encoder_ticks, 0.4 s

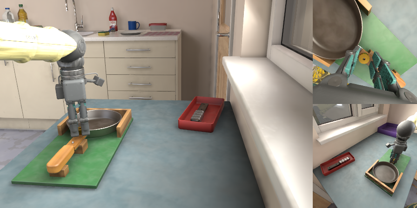R joints 128 52 60 124 -71 -79 -124, 598 -207 75, 1 0 -100, 13 -99 0, 37. Torso joints 403. Camera 717 -999 409, 13 93 -33, 99 -14 -3
3503,2644,2727,3453,1239,1151,636,37,403

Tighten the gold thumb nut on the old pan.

3502,2644,2727,3453,1239,1151,616,20,403
